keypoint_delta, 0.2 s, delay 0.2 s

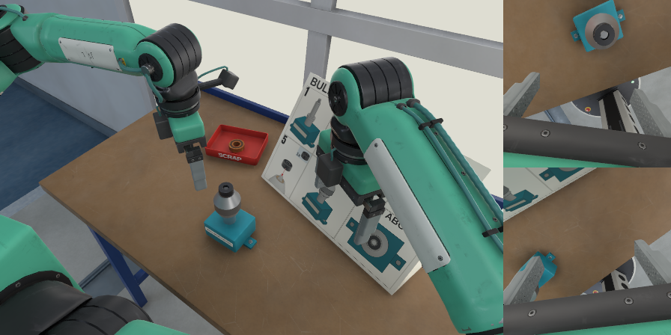R 131 419 335, 0 100 0, 35 0 -94, 110. L -121 424 452, 0 100 0, 36 0 -93, 110. Base. Camera 1480, -2 70 71, 100 2 0

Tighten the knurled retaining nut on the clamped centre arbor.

R500500500 L447489495510501507484499495 B500500500
